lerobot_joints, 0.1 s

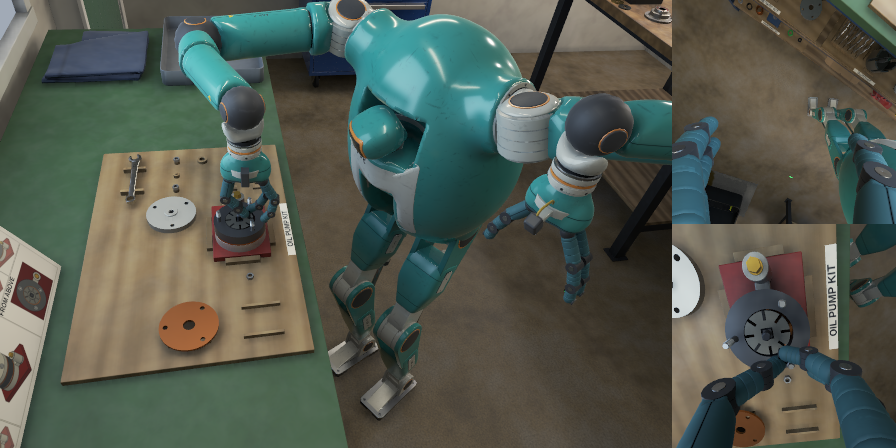R joints 90 46 -66 108 89 -94 -65, 422 -74 110, 0 0 -100, -82 57 -1, 7, tips 0 -7 144, 12 3 143, -12 31 147. L joints 95 128 -61 134 -57 96 -59, 233 399 265, 1 0 -100, 0 -100 0, 126, tips 0 75 145, 12 -74 147, -12 -74 147. Torso joints 471. Base. Camera 825 577 822, -51 -51 -69, -75 65 7
{"right_j1.pos": 89.9, "right_j2.pos": 46.3, "right_j3.pos": -65.8, "right_j4.pos": 107.5, "right_j5.pos": 89.0, "right_j6.pos": -94.1, "right_j7.pos": -65.2, "right_grip.pos": 6, "right_thumb_x.pos": 0.0, "right_thumb_y.pos": -6.9, "right_thumb_z.pos": 143.7, "right_index_x.pos": 11.5, "right_index_y.pos": 3.3, "right_index_z.pos": 142.7, "right_middle_x.pos": -11.5, "right_middle_y.pos": 31.1, "right_middle_z.pos": 146.8, "left_j1.pos": 94.8, "left_j2.pos": 128.5, "left_j3.pos": -60.8, "left_j4.pos": 133.5, "left_j5.pos": -57.3, "left_j6.pos": 96.4, "left_j7.pos": -58.6, "left_grip.pos": 100, "left_thumb_x.pos": 0.0, "left_thumb_y.pos": 75.1, "left_thumb_z.pos": 145.4, "left_index_x.pos": 11.5, "left_index_y.pos": -74.0, "left_index_z.pos": 146.6, "left_middle_x.pos": -11.5, "left_middle_y.pos": -74.0, "left_middle_z.pos": 146.5, "t1.pos": 470.9, "forward.pos": 0.0, "left.pos": 0.0, "turn_left.pos": 0.0}

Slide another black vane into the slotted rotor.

{"right_j1.pos": 89.5, "right_j2.pos": 46.3, "right_j3.pos": -67.4, "right_j4.pos": 107.7, "right_j5.pos": 88.1, "right_j6.pos": -92.4, "right_j7.pos": -65.1, "right_grip.pos": 0, "right_thumb_x.pos": 0.0, "right_thumb_y.pos": 0.2, "right_thumb_z.pos": 140.4, "right_index_x.pos": 11.5, "right_index_y.pos": -4.6, "right_index_z.pos": 138.9, "right_middle_x.pos": -11.5, "right_middle_y.pos": 30.7, "right_middle_z.pos": 146.7, "left_j1.pos": 94.9, "left_j2.pos": 128.5, "left_j3.pos": -60.8, "left_j4.pos": 133.5, "left_j5.pos": -57.3, "left_j6.pos": 96.4, "left_j7.pos": -58.6, "left_grip.pos": 100, "left_thumb_x.pos": 0.0, "left_thumb_y.pos": 75.1, "left_thumb_z.pos": 145.4, "left_index_x.pos": 11.5, "left_index_y.pos": -74.0, "left_index_z.pos": 146.6, "left_middle_x.pos": -11.5, "left_middle_y.pos": -74.0, "left_middle_z.pos": 146.5, "t1.pos": 470.7, "forward.pos": 0.1, "left.pos": 0.2, "turn_left.pos": 0.0}
